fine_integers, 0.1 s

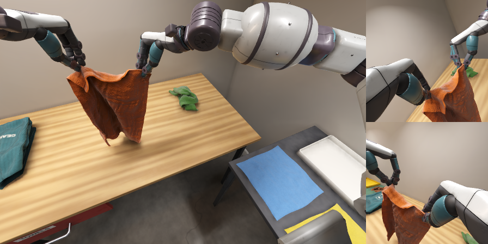R 656 -61 1222, 8 53 -84, 92 28 26, 0, tips 21 47 154, 31 63 155, 5 61 152. L 657 120 1277, 22 -12 -97, -85 46 -25, 0, tips 20 -50 153, 25 -70 154, 5 -54 151. Base. Head -20 49. Camera 153 -27 1499, 62 -23 -75, -34 -94 0
65575,-6073,122182,-15931,-23064,-7333,0,2091,4680,15382,3057,6306,15510,550,6099,15248,65699,11991,127744,-15408,25709,-3309,0,1953,-5010,15268,2517,-6994,15389,517,-5408,15112,0,0,0,-3510,8506

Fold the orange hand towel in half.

65400,-6017,123710,-16730,-23617,-6769,54,2661,8706,13517,2770,3513,14143,669,5296,14798,65447,12416,128249,-15693,25429,-3377,0,2673,-8617,13539,2864,-4674,14379,753,-4770,14682,-2,17,1,-3492,8499
